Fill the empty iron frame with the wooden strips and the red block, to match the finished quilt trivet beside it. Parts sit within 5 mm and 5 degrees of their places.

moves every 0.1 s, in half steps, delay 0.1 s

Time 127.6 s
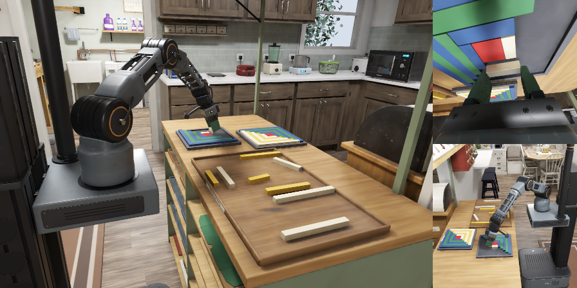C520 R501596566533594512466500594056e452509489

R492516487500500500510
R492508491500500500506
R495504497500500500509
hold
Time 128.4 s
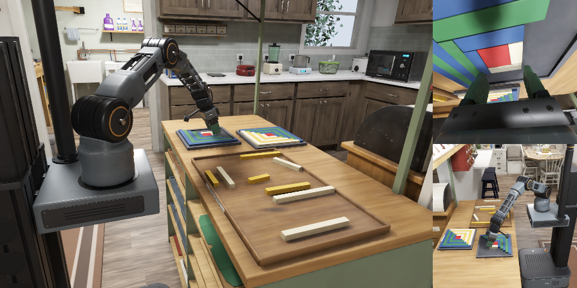C520 R501597563533594512466500594064e452509488

R523470426497498505500
R530478408495498507500
R531488404495498507500
R531494402497498507500
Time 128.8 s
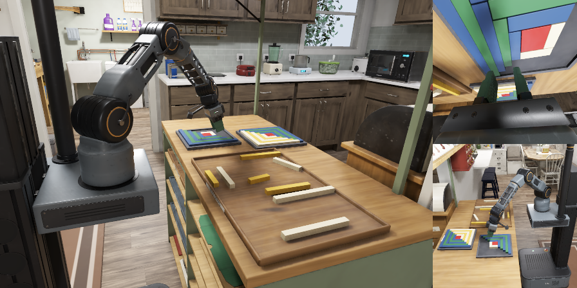C520 R506591547529595511465500594028e453498479

R531500400497498507500
R531502402495496507500
R533502402495496509500
R533500400495498509500
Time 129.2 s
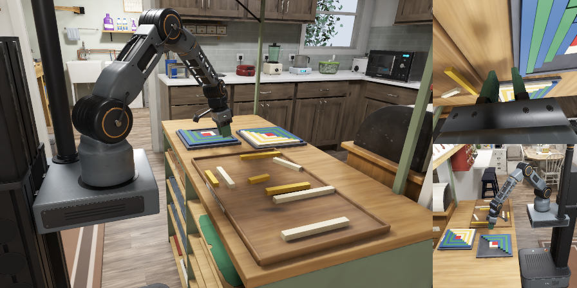C520 R513591526524597509462501593026e457490468

R531500402495498507500
R529502402495498507500
R531502402495498507500
R531502400495498507500
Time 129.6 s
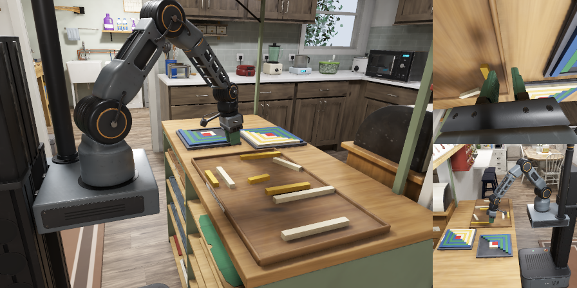C520 R520591505518598507461501592026e460485458

R531500402495496509500
R531500402495496509500
R533500402495498507500
R531502402497498507500
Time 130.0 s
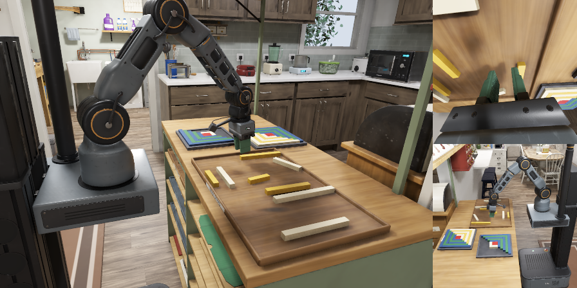C520 R528591484512599504458501591026e463483449

R529502402497498507500
R530504406495496507500
R527506413495496507500
R523514427495496509500
